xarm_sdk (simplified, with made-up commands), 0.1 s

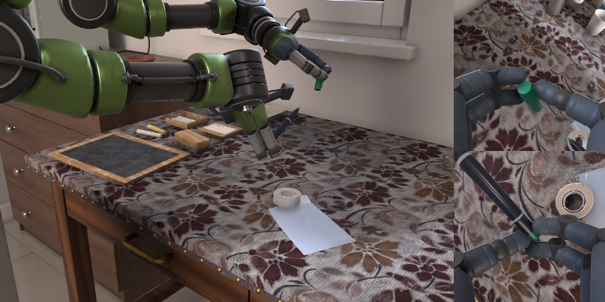R 400 -195 97, 51 4 -86, -49 -81 -33, 0, tips 0 -8 128, 12 11 131, -12 3 128. L 577 -221 208, 33 -77 -55, -88 -46 10, 6, tips 0 12 128, 12 -12 130, -12 -11 130. Camera -262 -691 418, 69 62 -37, 66 -75 -1
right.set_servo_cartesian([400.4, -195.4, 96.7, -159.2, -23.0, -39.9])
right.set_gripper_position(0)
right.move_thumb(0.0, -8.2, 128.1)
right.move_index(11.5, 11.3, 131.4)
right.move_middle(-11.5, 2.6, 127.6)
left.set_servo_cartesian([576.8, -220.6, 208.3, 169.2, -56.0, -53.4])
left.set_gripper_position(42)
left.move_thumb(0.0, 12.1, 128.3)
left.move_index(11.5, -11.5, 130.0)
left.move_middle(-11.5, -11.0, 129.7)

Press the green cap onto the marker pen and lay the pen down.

right.set_servo_cartesian([400.6, -195.6, 96.4, -159.2, -23.6, -39.9])
right.move_thumb(0.0, -1.9, 124.2)
right.move_index(11.5, 0.4, 125.5)
right.move_middle(-11.5, 2.2, 127.6)
left.set_servo_cartesian([576.0, -220.6, 208.0, 168.1, -55.6, -53.0])
left.set_gripper_position(0)
left.move_thumb(0.0, 8.2, 126.3)
left.move_index(11.5, -8.6, 128.5)
left.move_middle(-11.5, -6.1, 127.0)
